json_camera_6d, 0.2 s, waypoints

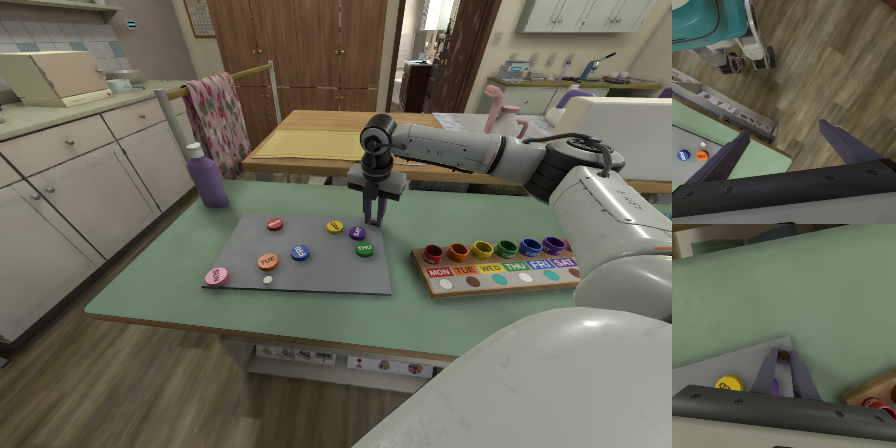R 108 -11 638, 9 64 77, 89 29 -35, 24. L -392 113 145, 0 77 64, -85 34 -40, 128. Head -32 40. Camera 1363, 0 -77 -64
{"right": {"position": [0.108, -0.011, 0.638], "rotation": [0.449, -0.713, 0.538, 0.889, 0.294, -0.351], "gripper": 0.024}, "left": {"position": [-0.392, 0.113, 0.145], "rotation": [0.523, 0.548, -0.653, -0.852, 0.337, -0.400], "gripper": 0.128}, "head": [-0.550, 0.698]}

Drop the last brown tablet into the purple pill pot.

{"right": {"position": [0.107, -0.011, 0.638], "rotation": [0.448, -0.713, 0.539, 0.889, 0.294, -0.350], "gripper": 0.021}, "left": {"position": [-0.392, 0.113, 0.145], "rotation": [0.524, 0.547, -0.653, -0.851, 0.338, -0.401], "gripper": 0.128}, "head": [-0.547, 0.701]}
